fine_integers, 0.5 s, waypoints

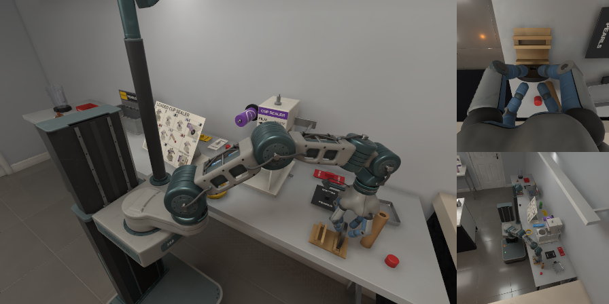R 642 319 100, 0 0 -100, 71 71 0, 34, tips 0 -26 157, 27 0 157, 0 26 157, -26 0 157. Base. Camera 544 -271 647, -45 73 -52, 85 53 2
64217,31946,10025,-11994,-29025,25,3385,0,-2644,15715,2672,0,15711,0,2641,15715,-2624,0,15725,0,0,0

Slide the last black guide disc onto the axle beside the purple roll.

64231,31945,10038,-11998,-29034,-3,1936,0,-1864,15718,1923,0,15712,0,1892,15717,-1777,0,15726,0,0,0
